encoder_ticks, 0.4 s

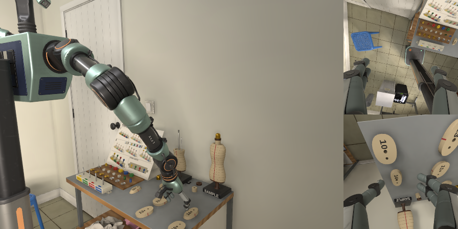R joints -51 64 83 94 -13 -108, 249 -584 88, 42 1 -91, 22 97 11, 69, tips 0 -43 146, 12 43 146, -12 43 146. L joints 12 121 139 -60 77 -48, 314 326 548, 0 0 -100, 0 -100 0, 126, tips 0 75 145, 12 -74 147, -12 -74 147. Torso joints 925. Base. Camera -498 -995 591, 85 50 -16, 50 -87 -2
1471,2771,2991,3122,1894,823,69,0,-43,146,12,43,146,-12,43,146,2190,3420,3627,1369,2920,1498,126,0,75,145,12,-74,147,-12,-74,147,925,0,0,2048

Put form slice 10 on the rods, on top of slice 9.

1465,2708,2912,3432,1908,437,69,0,-44,146,12,43,146,-12,43,146,2187,3424,3626,1370,2916,1496,126,0,75,145,12,-74,147,-12,-74,147,925,0,0,2048
